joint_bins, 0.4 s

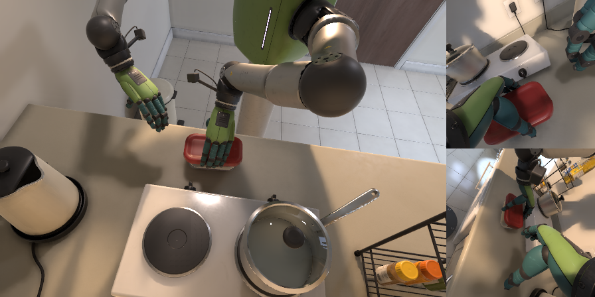R joints 85 19 -82 85 108 -65 -60, 518 73 139, 19 9 -98, -45 89 0, 96, tips 15 -15 122, 21 107 123, 4 108 124, -13 108 121, -28 105 102. L joints -64 144 42 141 51 -89 165, 409 216 66, 21 -7 -98, -60 -80 -7, 94, tips 15 9 124, 21 -100 125, 4 -99 126, -13 -99 122, -28 -105 101. Camera 644 574 721, -35 -42 -83, -83 55 7

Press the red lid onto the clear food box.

128 128 128 128 128 128 128 255 128 128 128 128 128 128 128 128 128 128 128 128 128 128 128 123 130 126 126 123 128 131 211 128 128 128 128 128 128 128 128 128 128 128 128 128 128 128
